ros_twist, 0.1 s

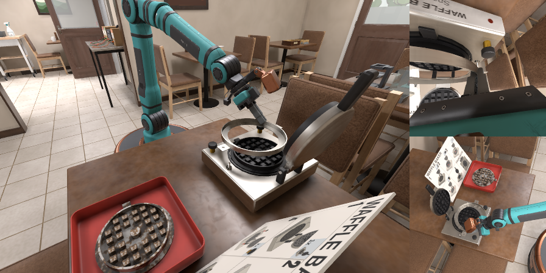R 722 237 879, 65 29 -70, -50 86 -11, 4. Camera 1152 -236 1200, -74 40 -54, 49 87 -2

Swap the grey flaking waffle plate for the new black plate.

twist: {linear: {x: 0.042, y: 0.003, z: -0.063}, angular: {x: 0.03, y: -0.02, z: 0.02}}
gripper: {position: 0.000}
